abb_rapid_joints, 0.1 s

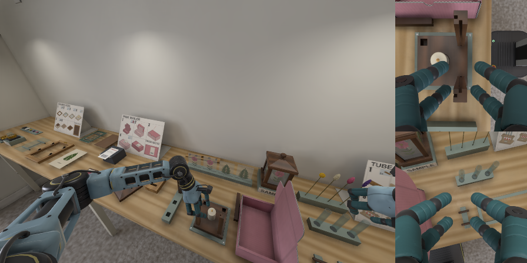R joints 62 73 -50 118 -113 89 -37, 506 -341 1140, 45 -11 -88, -24 -97 0, 23, tips 19 -19 131, 19 20 131, -19 20 131, -19 -20 131. L joints 56 54 -70 111 -96 70 -130, 431 124 976, 0 -41 -91, -100 1 -1, 31, tips 19 24 131, 19 -23 131, -19 -22 131, -19 21 131. Torso joints 796. Base. Head 21 30. Camera 138 31 1521, 81 31 -51, 35 -94 0
T_ROB_R: MoveAbsJ [62.2,73.2,-49.5,118.3,-113.4,89.2,-37.1], vmax, fine, tool0;
T_ROB_R: g_MoveTo 23.5;
T_ROB_R: Set_thumb [19.0,-19.5,131.0];
T_ROB_R: Set_index [18.6,20.2,130.9];
T_ROB_R: Set_middle [-18.6,20.0,130.8];
T_ROB_R: Set_ring [-18.6,-19.7,130.9];
T_ROB_L: MoveAbsJ [55.8,54.4,-69.6,111.3,-95.9,69.8,-129.7], vmax, fine, tool0;
T_ROB_L: g_MoveTo 31.5;
T_ROB_L: Set_thumb [18.6,24.3,131.1];
T_ROB_L: Set_index [18.6,-23.4,130.7];
T_ROB_L: Set_middle [-18.6,-21.8,131.3];
T_ROB_L: Set_ring [-18.6,21.1,131.1];
Set_torso [796.4];
Set_base [0.0,0.0,0.0];
Set_head [20.7,30.2];

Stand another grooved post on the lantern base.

T_ROB_R: g_MoveTo 23.6;
T_ROB_R: Set_thumb [19.0,-19.7,131.1];
T_ROB_R: Set_index [18.6,19.7,131.0];
T_ROB_R: Set_middle [-18.6,20.3,130.9];
T_ROB_R: Set_ring [-18.6,-20.0,131.0];
T_ROB_L: MoveAbsJ [58.2,54.6,-68.2,112.5,-94.2,72.9,-127.8], vmax, fine, tool0;
T_ROB_L: g_MoveTo 36.8;
T_ROB_L: Set_thumb [18.6,26.1,131.1];
T_ROB_L: Set_index [18.6,-26.7,130.6];
T_ROB_L: Set_middle [-18.6,-24.7,131.2];
T_ROB_L: Set_ring [-18.6,24.1,131.0];
